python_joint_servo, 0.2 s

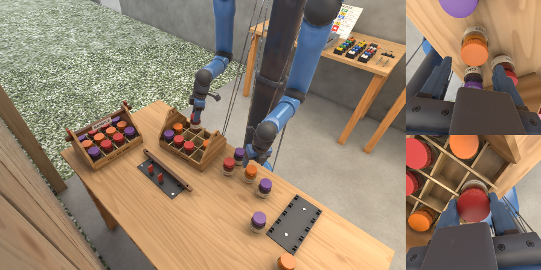R joints -23 -19 123 -9 -99 60, 325 -147 976, 13 -11 -99, -63 -78 0, 49. L joints 10 -9 110 8 -108 47, 353 235 949, -10 -14 -98, 82 -58 0, 67. Torso joints 845. Base. Camera 996 540 1759, -53 -50 -69, -69 72 1
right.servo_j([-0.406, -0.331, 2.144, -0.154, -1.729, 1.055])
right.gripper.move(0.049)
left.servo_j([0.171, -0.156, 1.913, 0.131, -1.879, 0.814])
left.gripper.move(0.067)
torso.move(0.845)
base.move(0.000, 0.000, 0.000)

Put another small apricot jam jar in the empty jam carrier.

right.servo_j([-0.406, -0.339, 2.047, -0.152, -1.624, 1.071])
right.gripper.move(0.038)
left.servo_j([0.173, -0.156, 1.873, 0.130, -1.839, 0.807])
